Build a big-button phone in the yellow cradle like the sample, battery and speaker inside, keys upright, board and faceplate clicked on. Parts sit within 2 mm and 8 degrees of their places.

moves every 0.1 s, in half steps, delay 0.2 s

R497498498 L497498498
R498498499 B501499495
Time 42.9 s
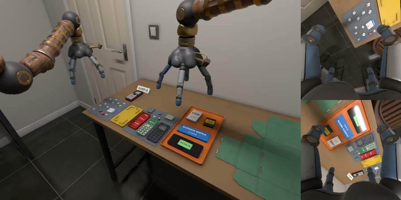C532 R533576399500600500405500531195t500390679i609500679m500609679r391500679e585476313 L402580463500600500595500469195t500610679i610500679m500390679r390500679e386543365

B503495482
B505490465
B507485451
B508482441
B509481435
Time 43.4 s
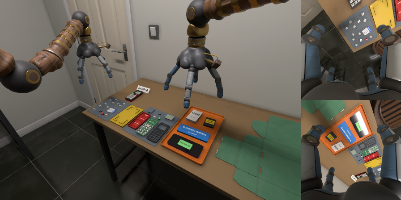C532 R541576394501600500407501536195t500390679i609500679m500609679r391500679e590476305 L414580465501600500593499464195t500610679i610500679m500390679r390500679e393543368

B508481435
B508483442
B506487453
L492500501 B504491467
B502496484
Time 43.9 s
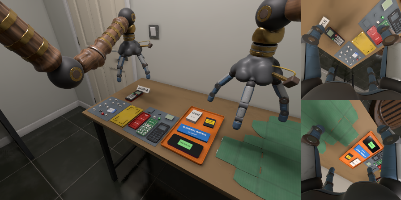C532 R579576363500600500418500557195t500390679i609500679m500609679r391500679e604476266 L471580461499600500582500443195t500610679i610500679m500390679r390500679e427543372

hold
hold
hold
hold
hold
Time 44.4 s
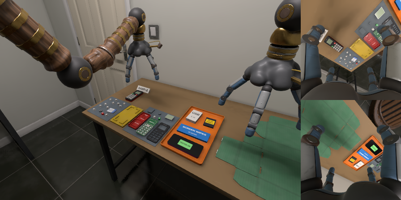C532 R585576354500600500421500561195t500390679i609500679m500609679r391500679e606476255 L484580459500600500579500439195t500610679i610500679m500390679r390500679e436543372

hold
hold
hold
hold
Li501500500r499500500
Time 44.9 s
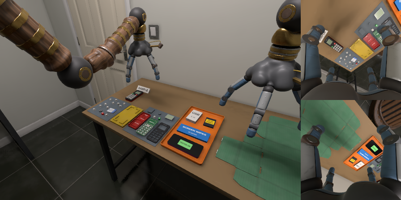C532 R586576354500600500421500562195t500390679i609500679m500609679r391500679e606476255 L485580458500600500579500438195t500610679i610500679m500390679r390500679e436543372

Li509500496r491500496
Li517500492r483500492
Li524500487r476500487
Li525500485r476500485
Li520500486r480500486
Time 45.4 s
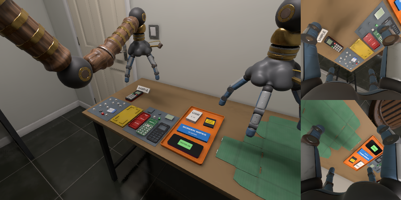C532 R586576354500600500421500561195t500390679i609500679m500609679r391500679e606476255 L485580459500600500579500438195t500610679i622500674m500390679r378500674e436543372

hold
hold
hold
L497514483500516500500t500496500m500505500
L494532467500536500500t500490500m500510500
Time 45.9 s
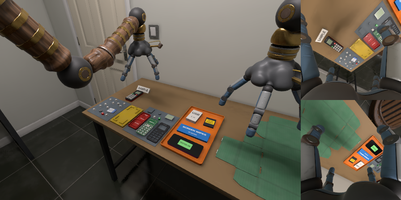C532 R586576354500600500421500561195t500390679i609500679m500609679r391500679e606476255 L485580459500600500579500438195t500610679i645500658m500390679r355500658e436543372

L490552449500556500500t500488500m500512500
L489564436500568500500t500490500m500511500
L489572429500574500500t500493500m500511500
L489572429500576497500t500495500m500511500
L489572429498578499500t500495500m500511500
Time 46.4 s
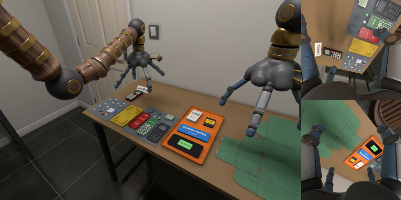C532 R586576354500600500421500561195t500390679i609500679m500609679r391500679e606476255 L483593446499600500543500410171t500596679i646500658m500405679r354500658e429549364

L491572430500578500500t500494500m500504500
L491572430500576500500t500493500m500504500
L490570431500572500500t500497500m500501500
L492558443500562500500t500493501i497500502m500519500r503500502
L493542458498548499500t500501500i501500500m500501500r499500500
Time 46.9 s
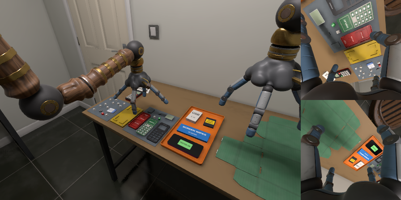C532 R586576354500600500421500561195t500390679i609500679m500609679r391500679e606476255 L481611429500600500477500403152t500587679i646500658m500415679r354500658e418556347

L495524477498526499500t500497499i501500499
L497510490501510498500t500499499
L497502498
hold
hold
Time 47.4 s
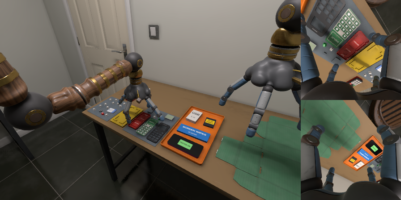C532 R586576354500600500421500561195t500390679i609500679m500609679r391500679e606476256 L481621419500600501442501418145t500583679i645500658m500418679r354500658e413558339

hold
hold
hold
L496498499
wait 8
L493522495
L490546493
L492546494
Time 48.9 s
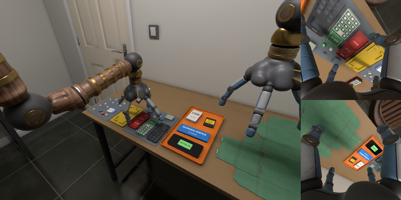C532 R586576354500600500421500561195t500390679i609500679m500609679r391500679e606476255 L480621419500600501443501418145t500583679i646500658m500418679r354500657e413558338

L495530497500500500500
L495514494
L493504493
L497500498
L501502506
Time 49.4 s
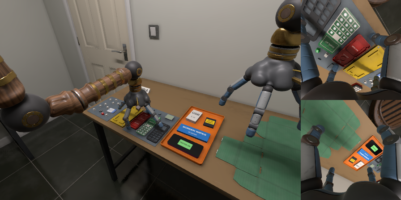C532 R586576354500600500421500561195t500390679i609500679m500609679r391500679e606476255 L479631417500600500443500418145t500583679i646500658m500418679r354500657e412558337

L501506506m500501500
L499508502
hold
hold
hold
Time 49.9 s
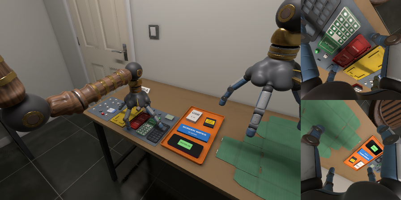C532 R586576354500600500421500562195t500390679i609500679m500609679r391500679e606476255 L479632418500600500443500418145t500582679i646500658m500417679r354500657e412558337

L497500500t500495500m500505500
hold
hold
Lt500498500m500505500
L498500499m500505500
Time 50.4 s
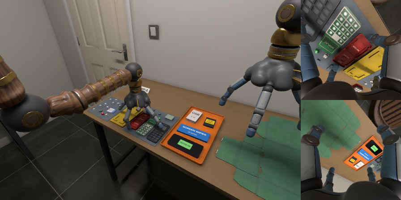C532 R586576354500600500421500561195t500390679i609500679m500609679r391500679e606476255 L479632418500600500443500418138t500578679i646500658m500420679r354500657e412558337

Lt500502500m500502500
Lt500499500i496500503m500505500r504500503
Lt500499500i494500505r506500505
Lt500497500i494500505m500506500r506500505
Li495500504m500506500r505500504
Li494500504r506500504
Li494500504r506500504
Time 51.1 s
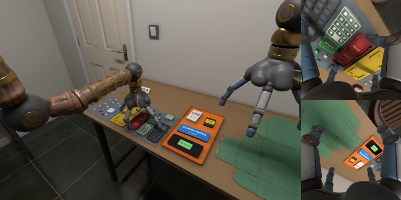C532 R586576354500600500421500561195t500390679i609500679m500609679r391500679e606476255 L479632418500600500443500418137t500578679i640500662m500422679r360500662e412558337

Lt500497500
Li497500502r503500502
Li498500502m500506500r502500502
L493488503
L485466507498500499500
L465462524498500496500
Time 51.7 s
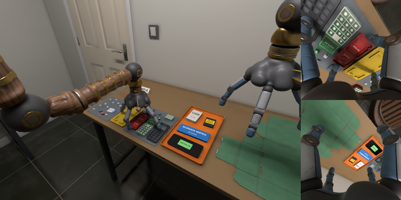C532 R586576354500600500421500561195t500390679i609500679m500609679r391500679e606476255 L479632418500600500443500418137t500578679i633500667m500422679r367500667e412558337

L434476549497500493500
L417494561499500492500
L421504559499500492500
L443506543499500494500
L472504519
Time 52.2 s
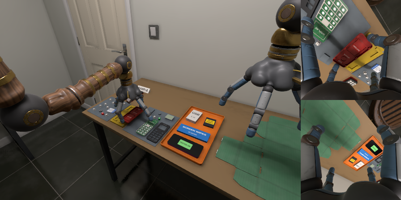C532 R586576354500600500421500561195t500390679i609500679m500609679r391500679e606476255 L469626425504600499443501418136t500578679i632500668m500422679r368500668e410558338

L493504503
hold
hold
hold
hold
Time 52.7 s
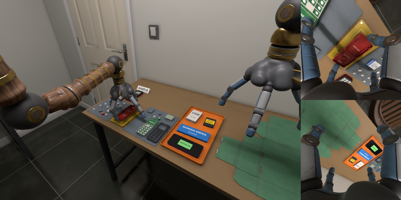C532 R586576354500600500421500562195t500390679i609500679m500609679r391500679e606476255 L460628433507600498443503418136t500578679i632500668m500422679r368500668e409558339

L498502499
L498506499
L498506499
L497504498
L497502498
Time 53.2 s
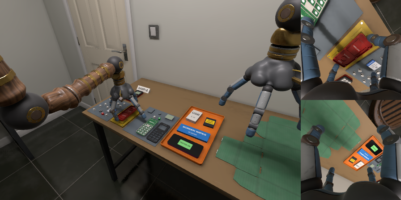C532 R586576354500600500421500561195t500390679i609500679m500609679r391500679e606476255 L460629433507600499443503418136t500578679i632500668m500422679r368500668e409558339

L495500497
L497500498499500502500
L497502500495500504500
L496502502
L494502501
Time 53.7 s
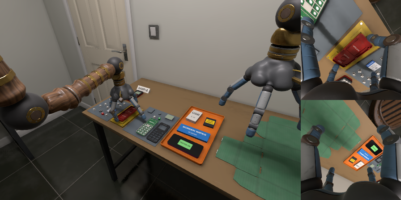C532 R586576354500600500421500562195t500390679i609500679m500609679r391500679e606476255 L460629432506600498443502418136t500578679i632500668m500422679r368500668e409558339

L497504500504500505500
L500504497507500507500
L500504497505500506500
L500502497504500505500t500498500m499504500r501500501
Lt500499500m500502500r501500500
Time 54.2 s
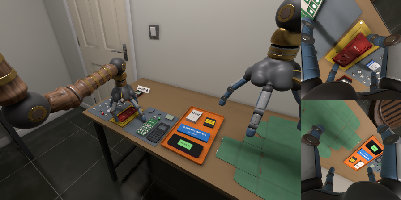C532 R586576354500600500421500562195t500390679i609500679m500609679r391500679e606476255 L460630433502600499443500418136t500578679i632500668m500422679r368500668e410558340

L498500499t500501500m500499500r500500499
Lt500502500r499500499
Lt500502500m500498500
Lt500503500m500497500
hold
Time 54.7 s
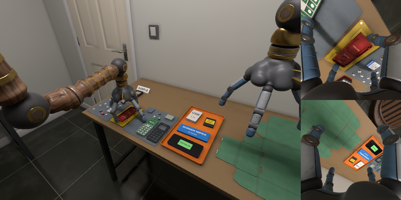C532 R586576354500600500421500561195t500390679i609500679m500609679r391500679e606476255 L460631432500600500443500418140t500580679i632500668m500420679r367500667e410558340

Li505500497r495500497
Li509500493r492500494
Li510500492m500499500r491500493
Li508500493r492500494
hold
Li503500497r497500498
hold
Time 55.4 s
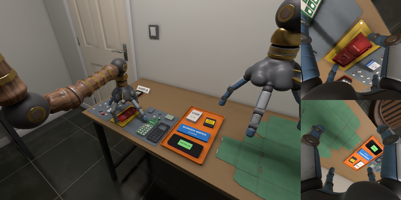C532 R586576354500600500421500561195t500390679i609500679m500609679r391500679e606476255 L460631432500600500443500418144t500582679i642500660m500418679r357500660e410558340

hold
L487484505500518500500t500494500m500506500r499500499
L473472510501540498500t500489500i501500500m500512500
L460478515503558500500t500489500m500513500
L452492520504572501500t500493500m500512500
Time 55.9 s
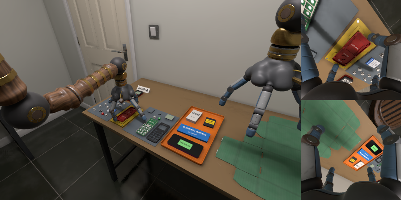C532 R586576354500600500421500561195t500390679i609500679m500609679r391500679e606476255 L458628433500600501435501424138t500579679i645500657m500421679r356500659e410558340

L447498523506578499500t500495500m500512500
L447500523506580499500t500491500m500512500
L446500521506580502500t500489500m500512500
L446500521505578503500t500488500m500512500
L449502520505576503500t500488500m500512500
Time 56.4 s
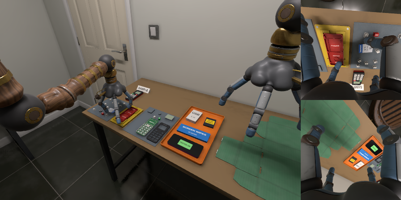C532 R586576354500600500421500561195t500390679i609500679m500609679r391500679e606476255 L445627439503600504401503485105t500564679i646500657m500440679r356500659e407558338

L453504521506570502500t500488500m500512497
L465506514506552502500t500488496m500512492
L481506506503524502500t500488490m500510489
L493506500502506501500t500489488m500505493
L498502499t500495494m500504494
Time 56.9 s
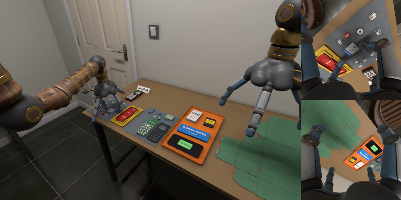C532 R586576354500600500421500562195t500390679i609500679m500609679r391500679e606476255 L434628444504600507410501544066t500545677i646500657m500459673r356500659e406558338

Lt500496494m500503495
Lm500503496
Lt500498497m499500500
Lt500501503i498500502m500503498r500500499
L498510499t500501502i499500500m500500499r498500498
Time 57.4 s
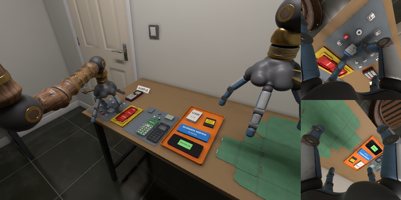C532 R586576354500600500421500562195t500390679i609500679m500609679r391500679e606476256 L434629444504600507410500544050t500535664i646500657m500466664r356500659e406558338

L500528500t500500501m500501499r498500498
L500534500t500498497i502500498m500499500r497500497
L498528499t500499498i503500497r495500496
L498514499i503500497
L498504499i505500496
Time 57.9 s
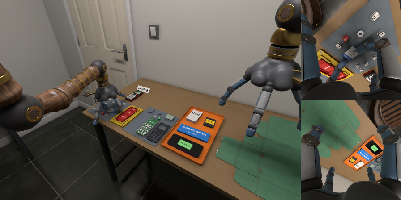C532 R586576354500600500421500561195t500390679i609500679m500609679r391500679e606476255 L434634444504600507410500544049t500534665i642500661m500466663r358500661e406558338

Li503500497
Lt500496499i505500495m500504500r498500498
Lt500495499m500505500r499500499
hold
Lt500501500i505500496m500502499
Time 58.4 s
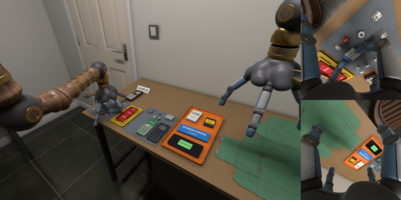C532 R586576354500600500421500561195t500390679i609500679m500609679r391500679e606476255 L434635444504600507410500544046t500533664i641500662m500467663r355500659e406558338

Li503500497m500503498r501500500
Li501500499r501500501
L497500500m500502498r501500501
Li501500499r499500499
hold
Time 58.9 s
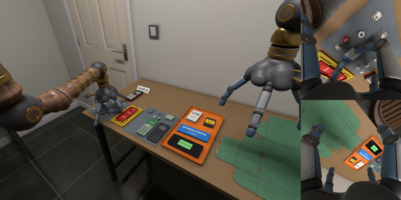C532 R586576354500600500421500562195t500390679i609500679m500609679r391500679e606476256 L434635444504600507410500544045t500533663i640500663m500468663r359500662e406558338

Lr501500500
Li502500498r502500502
Lr504500503
hold
L498492499m500501500r500500499
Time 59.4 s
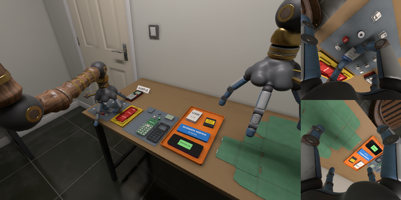C532 R586576354500600500421500561195t500390679i609500679m500609679r391500679e606476255 L434635445504600507410500544045t500533663i638500665m500469663r359500662e406558338

L498468499
L503450495500490500500t500499499
L519456484498464499500
L534474473496438495500r494500495
L540488467496426495500t500499499m500502499
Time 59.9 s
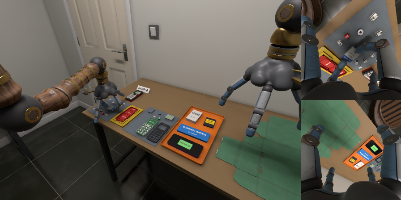C532 R586576354500600500421500561195t500390679i609500679m500609679r391500679e606476256 L435628444503600507407500538045t500533663i636500666m500469663r366500667e406558338

L543496467496422495500
L542500466496422495500
L542500466496422495500
L542500466496420495500
L540500467496420495500
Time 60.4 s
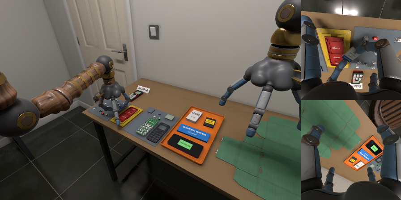C532 R586576354500600500421500561195t500390679i609500679m500609679r391500679e606476256 L446626435502600507405504468045t500533663i636500666m500469663r365500666e406559334

L535510471496432495500
L525526479498450496500
L514528488500472497500
L503516495500490497500
L498506499
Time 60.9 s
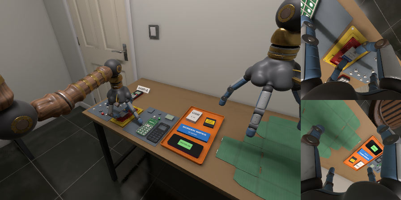C532 R586576354500600500421500561195t500390679i609500679m500609679r391500679e606476256 L456630427502600506441506419045t500533663i636500666m500469663r365500666e406559331

hold
hold
hold
L498502499499500502500
L500506500
L500506500
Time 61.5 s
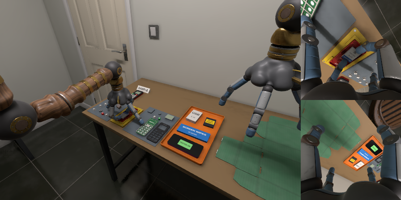C532 R586576354500600500421500561195t500390679i609500679m500609679r391500679e606476256 L456631427503600506443506418045t500533663i636500666m500469663r365500666e406559331

L498504499
L497502498
L495500497
L497500498495500504500
L497502500491500506500
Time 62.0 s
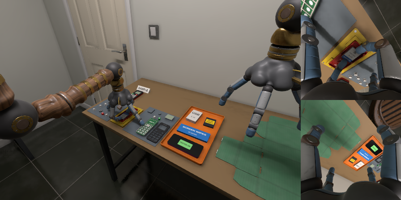C532 R586576354500600500421500561195t500390679i609500679m500609679r391500679e606476256 L457633427502600505443505418045t500533663i636500666m500469663r365500666e406559331

L496502502492500504500
L495500504
L496500502
L497500500i503500498m500502499r496500497
Li501500499m500501500r498500499
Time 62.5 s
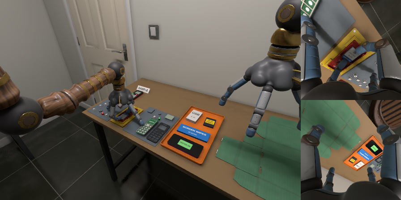C532 R586576354500600500421500561195t500390679i609500679m500609679r391500679e606476256 L456633427499600500443499418045t500533663i636500666m500468663r365500666e408558335

Lt500500501i499500500m500499500r499500500
Lt500501501i501500500m500498500r501500501
Lt500502502i505500496
Lt500500499i507500495
Lt500499499i498500502
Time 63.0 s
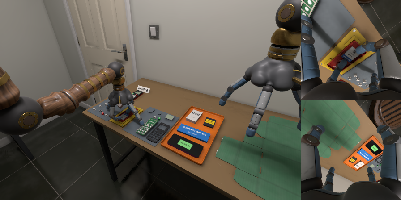C532 R586576354500600500421500561195t500390679i609500679m500609679r391500679e606476255 L456633427499600500443499418046t500533664i636500666m500468663r363500666e408558335

L498496499i497500503
L493478500500502500500t500501501i500500501m500499501r495500496
L484462506500506500500t500499500i507500493m500503500r490500491
L456468518500516500500t500493500m500509500
L428484529500526500500t500489499m500511499
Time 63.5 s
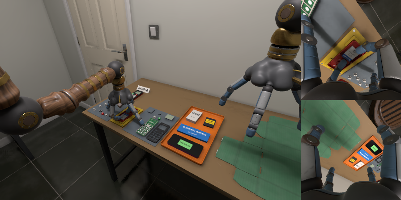C532 R586576354500600500421500561195t500390679i609500679m500609679r391500679e606476255 L456631427499600500443499418047t500533663i638500665m500466663r363500666e408558335

L408494540498532499500m500511499
L398498543498536499500t500494500m500506500
L394500545500538500500t500499500m500501499
L397500545502538501500t500498499i499500501m500502498r503500503
L412500538502532501500t500499499i501500500m500501499r500500501
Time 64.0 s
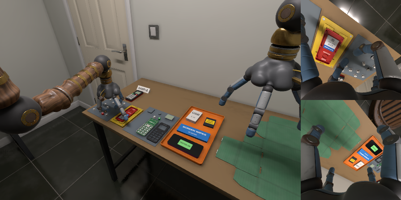C532 R586576354500600500421500561195t500390679i609500679m500609679r391500679e606476255 L436627436500600500424500435024t500522663i645500657m500479663r354500657e406558336

L431504527500524500500i499500501m500503499r503500503
L462504515500514500500i496500504m500502500r504500503
L487504505i493500506r503500503
Li493500505
Lr498500498
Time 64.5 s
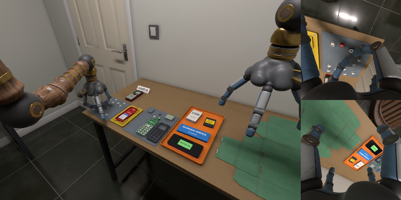C532 R586576354500600500421500562195t500390679i609500679m500609679r391500679e606476255 L416628445501600499410501457020t500521662i644500659m500481662r359500662e405558341

Lt500499500i497500502
Lt500501501i508500494m500499501r493500494
Lt500499500i505500496m500501500r493500494
Li501500500r495500496
L498510499t500499500i497500503r501500500
